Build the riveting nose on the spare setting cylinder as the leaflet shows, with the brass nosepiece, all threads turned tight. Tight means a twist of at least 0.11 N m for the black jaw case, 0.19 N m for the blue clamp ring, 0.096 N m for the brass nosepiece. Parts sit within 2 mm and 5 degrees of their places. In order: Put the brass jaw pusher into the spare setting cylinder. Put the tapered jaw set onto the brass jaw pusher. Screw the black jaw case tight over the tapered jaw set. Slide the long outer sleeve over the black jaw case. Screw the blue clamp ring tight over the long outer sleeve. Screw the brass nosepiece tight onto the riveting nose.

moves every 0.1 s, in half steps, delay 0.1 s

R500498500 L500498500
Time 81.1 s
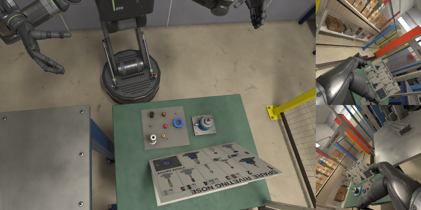C569 R436633341597524495491513401096t515488623i521606624m504606625r487607622l472604602e352680398 L595632391455515412412474540096t515512623i521394624m504394625r487393622l472396602e601693470

B504500494
B513500479
B522499463
B527499454
B526499457
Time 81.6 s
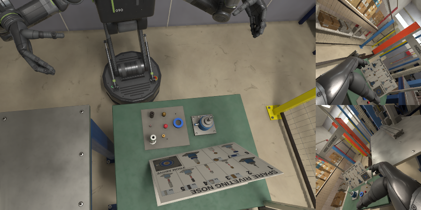C569 R428632339596524487484513402096t515488623i521606624m504606625r487607622l472604602e349680401 L591632376449515415415474547096t515512623i521394624m504394625r487393622l472396602e603692458

B518500472
hold
L498494516
hold
hold
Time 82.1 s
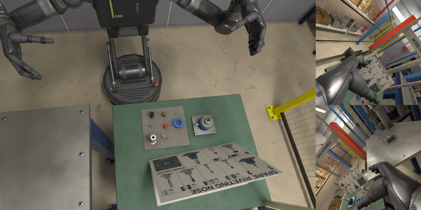C569 R422632336595524481477513403096t515488623i521606624m504606625r487607622l472604602e346680404 L586632362443515419419474552096t515512623i521394624m504394625r487393622l472396602e604693439

hold
R501502492
hold
hold
hold
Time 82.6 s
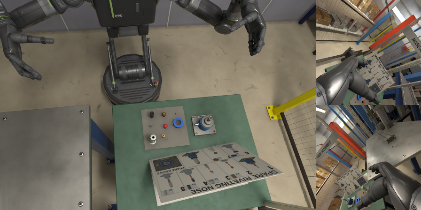C569 R422633335595524481477513403096t515488623i521606624m504606625r487607622l472604602e346680404 L587632361443516419419474552096t515512623i521394624m504394625r487393622l472396602e604693439

hold
Li501500500r500505501
Lm501500500r500528499l501515506
Li502500500m502500500r501560478l505546502
Lr502558452l507563477
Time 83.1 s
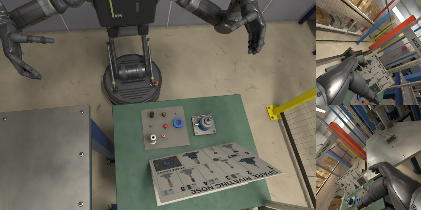C569 R422633335595524481477513403096t515488623i521606624m504606625r487607622l472604602e346680404 L587632361443515419419474552096t515512623i522395624m505394625r487413622l473405607e604693439

Lr504533448l506546454
Lr502507467l503517460
Ll501500479
Lr500500498
L496502496500500498500t500496501i500507501m500504500r500500499l501500497
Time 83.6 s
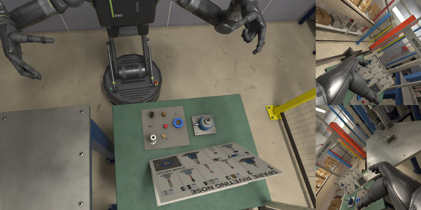C569 R422633335595524481477513403096t515488623i521606624m504606625r487607622l472604602e346680404 L587632361443515419419474552096t515512623i523394624m506394625r490460566l478461562e604693439

L489512489503502492500t500490501i500513501m500510500
L478524478507506487500t500489501i501514501m500512500
L468538464510510479500t500488500i501511500m500512500
L459546455513512473500t500488500i500511500m500512500
L451554448516512468500t500487500i500511500m500512500
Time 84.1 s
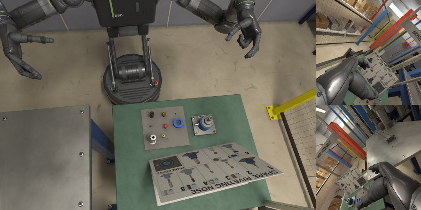C569 R422633335595524481477513403096t515488623i521606624m504606625r487607622l472604602e346680404 L582638356442526423419480555073t515498624i524412626m506408625r490460566l479461560e604692439

L450558446516512466500t500487500i500511500m500512500
L448560444516514466500t500488500i500512500m500512500
L446562444518514466500t500490500i500512500m500512500
L444560442518514466500t500491500i500506500m500512500
L444560444516514466500t500492500i500505500m500505500
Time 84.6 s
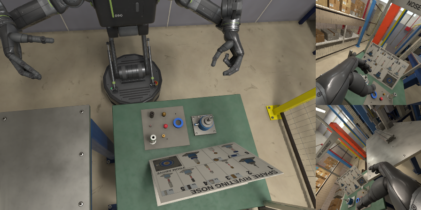C569 R422633335595524481477513403096t515488623i521606624m504606625r487607622l472604602e346680404 L569655343445553435422495562036t515480624i524430626m506428625r490460566l479461560e605688434

L444560444516514466500t500497500m500504500
L446562444516514466500t500497500
L446562444518514466500t500497499i500503499m500504499l500500499
L444562444518514466500t500499500i500500499m500501500
L442562443516514466500t500499500
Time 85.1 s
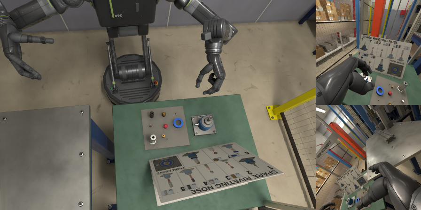C569 R422633335595524481477513403096t515488623i521606624m504606625r487607622l472604602e346680404 L556671329457576451430507571023t515473624i524435625m506435625r490460566l479461560e599688419

L444562446516512466500i500499500
L444562446516512466500i500500501
L444562446516514466500
L444562444516514466500
L444562444516514464500
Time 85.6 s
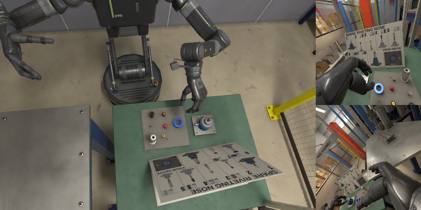C569 R421633335595524481477513404096t515488623i521606624m504606625r487607622l472604602e346680404 L542688316477592467443515581024t515473624i524434626m506434625r490460566l479461559e587688402

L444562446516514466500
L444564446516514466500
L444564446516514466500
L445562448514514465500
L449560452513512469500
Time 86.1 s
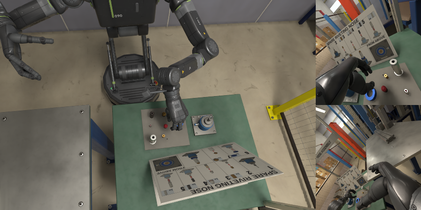C569 R421633335595524481477513404096t515488623i521606624m504606625r487607622l472604602e346680404 L529704302504598483458517589024t515473624i524434626m506434625r490460566l479461559e571687388

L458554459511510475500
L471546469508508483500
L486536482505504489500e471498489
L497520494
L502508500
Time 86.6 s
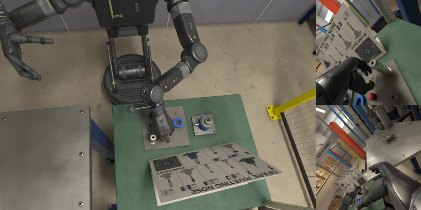C569 R421633335595524481477513403096t515488623i521606624m504606625r487607622l472604602e346680404 L522716294520597490467516593024t515473624i524434626m506434625r490460566l479461559e556686381

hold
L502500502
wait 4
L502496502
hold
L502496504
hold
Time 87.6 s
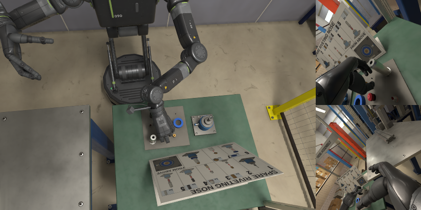C569 R421633335595524481477513403096t515488623i521606624m504606625r487607622l472604602e346680404 L522717294520597490467516593024t515473624i524434626m506434625r490460566l479461559e556686381

hold
hold
L508484503500502502500
L516474502500504504500
L536474504501508510500
L553486508504510517500
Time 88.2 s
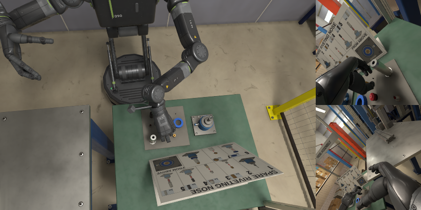C569 R421633335595524481477513403096t515488623i521606624m504606625r487607622l472604602e346680404 L523714294519598490468516593024t515473624i524434626m506434625r490460566l479461559e558685381

L563496509506512521500
L558500506504512521500
L544506505502510514500
L526512505501506508500
L512510503500504504500
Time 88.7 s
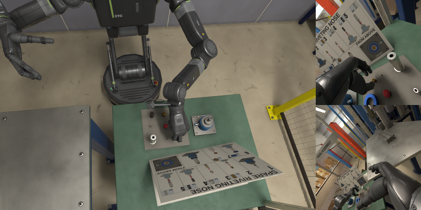C569 R422633335595524481477513403096t515488623i521606624m504606625r487607622l472604602e346680404 L535714295504600492475509596024t515473624i524434626m506434625r490460566l479461559e569687387

L506506503
hold
hold
hold
L500512500
L500528498502498500500
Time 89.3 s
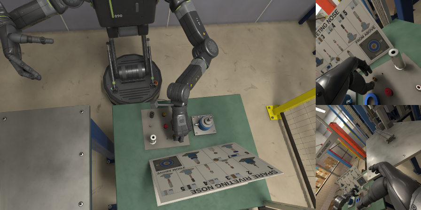C569 R421633335595524481477513403096t515488623i521606624m504606625r487607622l472604602e346680404 L536715295502600492476509597024t515473624i524434626m506434625r490460566l479461559e571688388

L500536498e496508502
L502530500
L502518500
L502510502
hold
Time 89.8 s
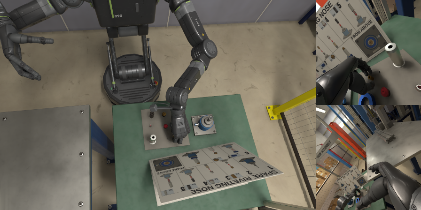C569 R421633335595524481477513403096t515488623i521606624m504606625r487607622l472604602e346680404 L536722294502600493475507597024t515473624i524434626m506434625r490460566l479461559e570690389

hold
hold
Lt500497500i500504500m500503500
Lt500495500i500506500m500505500
Li500506500m500505500
Lt500496500i500507500m501505500
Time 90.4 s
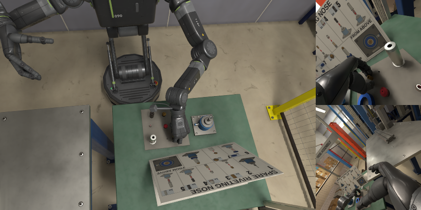C569 R421633335595524481477513403096t515488623i521606624m504606625r487607622l472604602e346680404 L536723294502600493475508597019t515470624i524437626m506437625r490460566l479461559e570690389

Lt500496500i500506500m501505500
Lt500496500i500507500m500505500
Lt500496500i500507499m500506500
Lt499500500m500506500
Lt500496499i499502499m500502499
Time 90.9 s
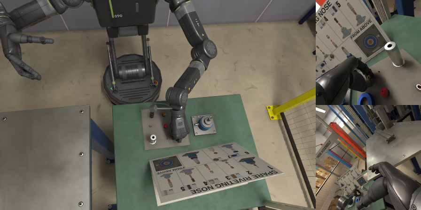C569 R421633335595524481477513403096t515488623i521606624m504606625r487607622l472604602e346680404 L536723294502600493475508597005t515465625i524447626m506444626r490460566l479461559e570690389

Lt501490497i499503499m499502498r500500498l500499498
L502496502t501490497i499502499r500500497l501500497
L502486502t501491497i499504499m500504498r500500497l501500497
L502472502i499505498m500505498r500500497l501500498
L508450505t500493498r500500497l500500498
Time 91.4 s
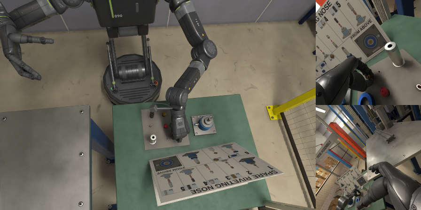C569 R421633335595524481477513403096t515488623i521606624m504606625r487607622l472604602e346680404 L536722295502600493475507597003t516463624i524447626m506444626r490460563l479461557e570690389

L519432510i498505498r500500497l500500498
L544422517
L567424527t500492498r500499498l500499498
L583426533t500491498r500499498
L589428536l500499498e557466534
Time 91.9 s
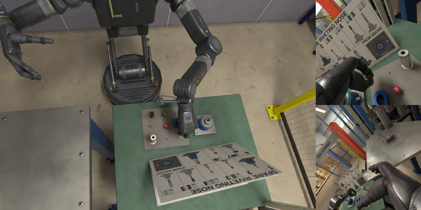C569 R421633335595524481477513403096t515488623i521606624m504606625r487607622l472604602e346680404 L544707297502600492475508597003t515464624i524448626m506445626r491460559l479460554e576684390

L591428534t500491497r499499498e554464536
L589432534
L583436533
L575444530m500505497r500499499l500499499
L558460524
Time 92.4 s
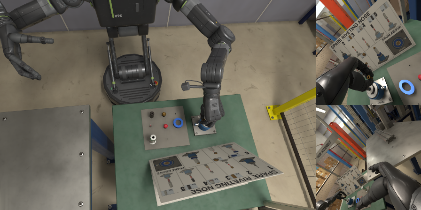C569 R421633335595524481477513403096t515488623i521606624m504606625r487607622l472604602e346680404 L565691305502600492475508597003t515464624i524448626m506445626r490459557l478459552e588676399

L542478519
L523494511
L510502505
hold
hold
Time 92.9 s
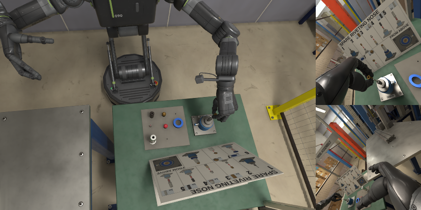C569 R422633335595524481477513403096t515488623i521606624m504606625r487607622l472604602e346680404 L574686309502600493476508597003t515464624i524448626m506445625r490458556l478458551e592674402

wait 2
L500502502
L498504504
L498508504
L500506502
L502506502
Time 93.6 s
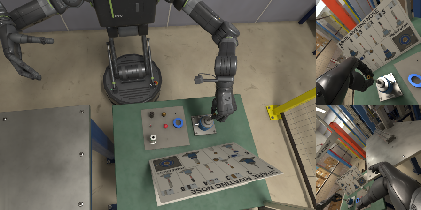C569 R422633335595524481477513403096t515488623i521606624m504606625r487607622l472604602e346680404 L573687309502600493475508597003t515464624i524448626m506445625r490458556l478458551e592675403

L502506502
L502508502
L500510502
L500512504
L500512504
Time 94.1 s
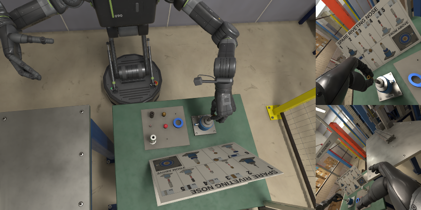C569 R422633335595524481477513403096t515488623i521606624m504606625r487607622l472604602e346680404 L574690309502600493475508597003t515464624i524448626m506445625r490458556l478458551e592676403

L502510502
L502510502
L502510502
L500510502
L500510502
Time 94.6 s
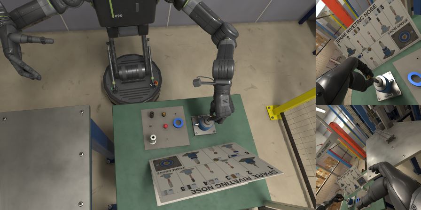C569 R422633335595524481477513403096t515488623i521606624m504606625r487607622l472604602e346680404 L574693309502600493475508597003t515464624i524448626m506445625r490458556l478458551e592678404

L500510502
L502510502
L502510502
L502508502
hold
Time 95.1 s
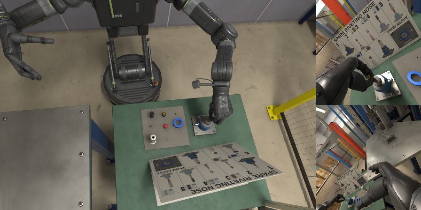C569 R422633335595524481477513403096t515488623i521606624m504606625r487607622l472604602e346680404 L574696309502600493475508597003t515464624i524448626m506445625r490458556l478458551e592679405

hold
Lt500493498i499504499m500504499r500499500
L500498502t500497499i500501499m500501499
L500496502t500501500i500499500m500499500r500501500
L500494502t500501500r500501500
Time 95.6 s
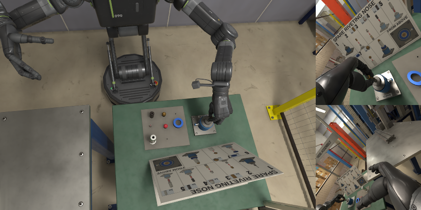C569 R422633335595524481477513403096t515488623i521606624m504606625r487607622l472604602e346680404 L574697309502600493475508597003t515464624i524447626m507444626r490457556l478458551e592680405

L502486502t500502500i500498500m500498500
L498474504t500502500i500498500m500498500
L486458502t500505500i500494500m500495500r500500501l500500501
L468450501498496500500t500508500i499488500m500492500r500500503l500501504e490474479
L438474499500492500500t500505500m500493500r500501504l500501503
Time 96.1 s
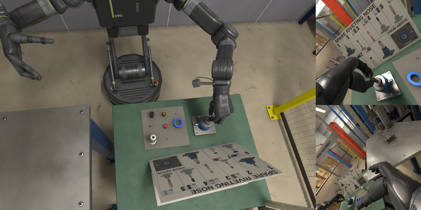C569 R422633335595524481477513403096t515488623i521606624m504606625r487607622l472604602e346680404 L573692309502600493475508597011t515468624i524444626m506441625r490458556l478458551e592678404

L410506498502488500500i500494500r500501507l501502505
L392530496502486500500l500500503
L392536496502484500500r500500504l500500503
L392538498502486502500r500500502l500500502
L392538498502486502500r500500502
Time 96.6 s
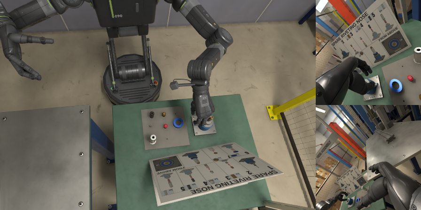C569 R421633335595524481477513404096t515488623i521606624m504606625r487607622l472604602e346680404 L552694308503600494466507594024t515473624i524434626m507434625r490459564l478460557e583678394

L394538498500486500500e434514459
L392538498500484500500l501500501
L394536498502486500500
L394540498502486502500
L406542498502488500500l500501501
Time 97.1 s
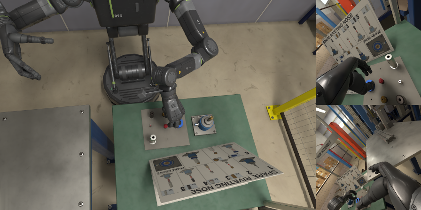C569 R421633335595524481477513403096t515488623i521606624m504606625r487607622l472604602e346680404 L525704307502600495454505589024t515473624i524434626m507434625r490459566l479460559e566683384

L422546499500490500500
L452544501500492500500
L480538502
L498526502e498508502
L502514504
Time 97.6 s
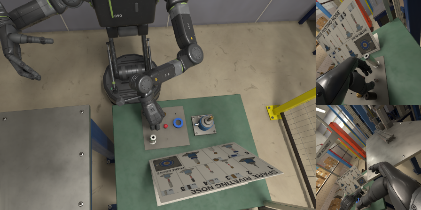C569 R421633335595524481477513403096t515488623i521606624m504606625r487607622l472604602e346680404 L508714306503600496447505585024t515473624i524434626m507434625r490460566l479461560e552688380

L502502502
hold
hold
hold
hold
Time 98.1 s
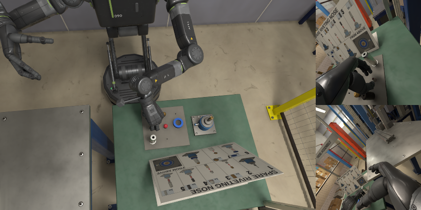C569 R421633335595524481477513403096t515488623i521606624m504606625r487607622l472604602e346680404 L508716306502600496447505585024t515473624i524434626m507434625r490460566l479461560e552688380

L502512500
L504526500502500502500
L504532500
L504526500
L502518502
L502508502
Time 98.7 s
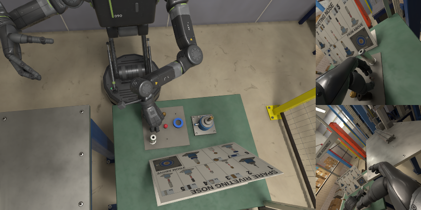C569 R421633335595524481477513403096t515488623i521606624m504606625r487607622l472604602e346680404 L508722306501600497447503585024t515473624i524434626m507434625r490460566l479461560e552691381

hold
L502498502
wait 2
Lt500495500i500506500m500505500
hold
Lt500495500i500507500m500506500
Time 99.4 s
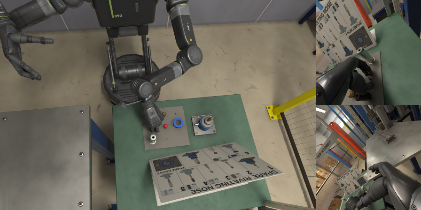C569 R421633335595524481477513403096t515488623i521606624m504606625r487607622l472604602e346680404 L508723306502600497447503585019t515470624i524437626m507436626r490460566l479461560e552691381

Lt500496500i500507500m500506500
Lt500496500i500507500m500506500
Lt500496500i500507499m500506500
Lt500495500i500506499m500506500
Lt500498499i499503499m500501499
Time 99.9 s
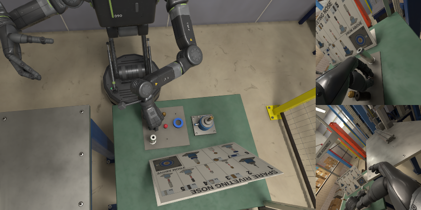C569 R421633335595524481477513403096t515488623i521606624m504606625r487607622l472604602e346680404 L508723306502600497447503585005t515466625i524446626m507445626r490460566l479461560e552691381

Lt501493498i498504499m499502498r500500498l500499498
Lt501490496i498504498m499503497r500500497l501500497
L502492502l501500497
L502480502t501492498i499505498m500503499r500500497l501499497
L502458502r500500497l501500497
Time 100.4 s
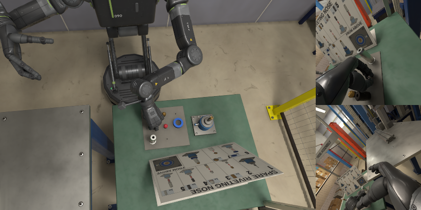C569 R421633335595524481477513403096t515488623i521606624m504606625r487607622l472604602e346680404 L508723306502600497447503585003t515464624i524446626m506446625r490460563l479461557e552691381

L506438503r500500497l500500498
L528428503r500500497l500500498
L560428503e542464503
L590438506e563468513
L606446506t501492497m500504498r499499498l500499499e572472522
